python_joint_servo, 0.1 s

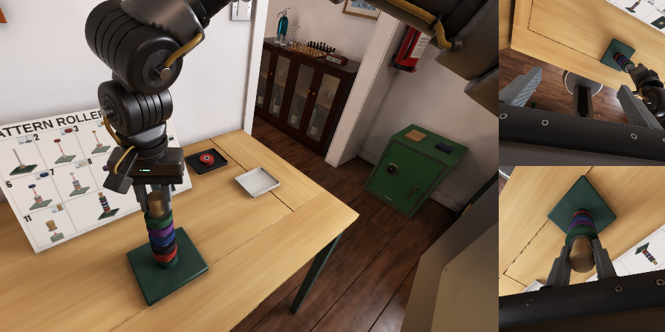R joints 110 1 -130 95 -49 16 -135, 518 -65 217, 0 0 -100, 67 74 0, 30. L joints 136 8 -128 76 -74 51 150, 571 158 513, 0 0 -100, 0 -100 0, 110. Torso joints 844. Camera 205 89 582, 45 -64 -62, -76 -64 11
right.servo_j([1.912, 0.022, -2.267, 1.662, -0.861, 0.282, -2.351])
right.gripper.move(0.030)
left.servo_j([2.372, 0.134, -2.238, 1.330, -1.289, 0.889, 2.619])
left.gripper.move(0.110)
torso.move(0.844)

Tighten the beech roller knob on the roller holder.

right.servo_j([1.866, 0.055, -2.181, 1.650, -0.959, 0.250, -1.866])
right.gripper.move(0.000)
left.servo_j([2.373, 0.135, -2.237, 1.333, -1.289, 0.888, 2.621])
